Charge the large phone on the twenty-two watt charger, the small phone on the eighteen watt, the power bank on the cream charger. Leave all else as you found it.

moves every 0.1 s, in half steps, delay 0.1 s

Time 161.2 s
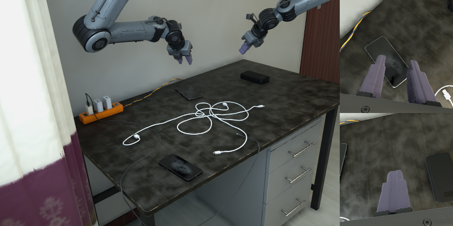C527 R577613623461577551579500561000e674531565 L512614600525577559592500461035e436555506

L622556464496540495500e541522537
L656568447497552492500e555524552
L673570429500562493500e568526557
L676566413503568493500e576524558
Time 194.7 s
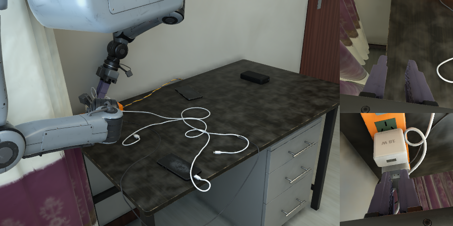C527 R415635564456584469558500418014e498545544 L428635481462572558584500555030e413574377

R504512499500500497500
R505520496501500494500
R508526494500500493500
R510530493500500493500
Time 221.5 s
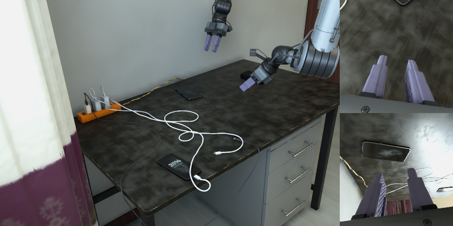C527 R540611630466585460576500436035e636539665 L569635570441572537553500585030e599574469

hold
L490502475500494500500
L480504448500488500500
L469508416500484500500
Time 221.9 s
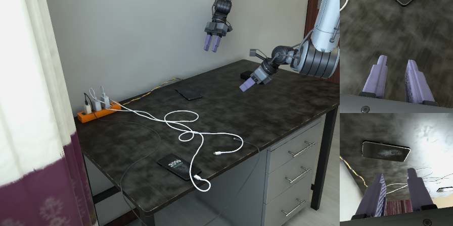C527 R540611630466585460576500435035e636539665 L568636566440572535551500586030e599574465

L460510396500478500500
L455510387500476500500
L457510388501476502500
L457510388500476503500
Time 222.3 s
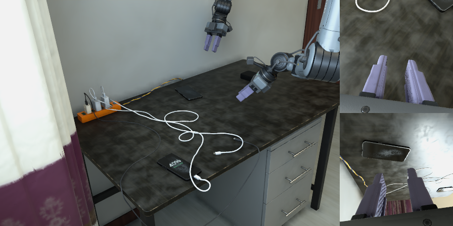C527 R540611630466585460576500436035e636539665 L561637547436572527538500592030e598572454

L457510388498474501500
L458510387500474500500
L457510386500476500500
L457508386498476501500
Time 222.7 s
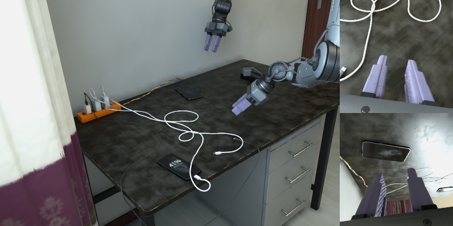C527 R540611630466585460576500436035e636539665 L550640518431571512518500598030e599565436

L458510387498476501500e493468446
L459510389501476502500
L458508390501476502500
L467508410500480500500
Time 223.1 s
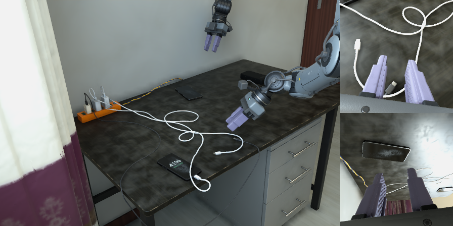C527 R540611630466585460576500436035e636539665 L541642493429571500499500600030e598558424

L477506438500486500500
L487504465500492500500
L494502482
L497500492
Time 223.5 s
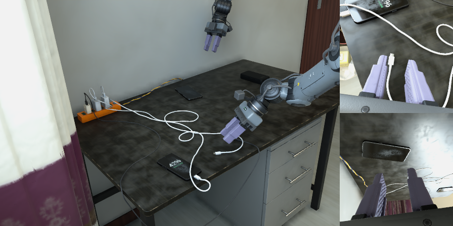C527 R540611630466585460576500436035e636539665 L536643481430571493490500600030e598555420

hold
L500500500500498500500
hold
hold
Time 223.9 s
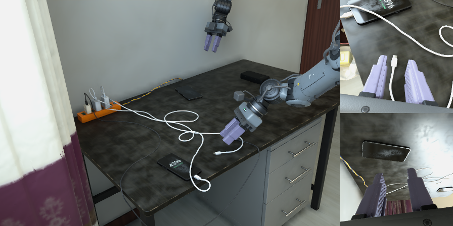C527 R540611630466585460576500436035e636539665 L536643480430571493489500599030e598554420

L487514499
L474528499
L469534498
L473536497
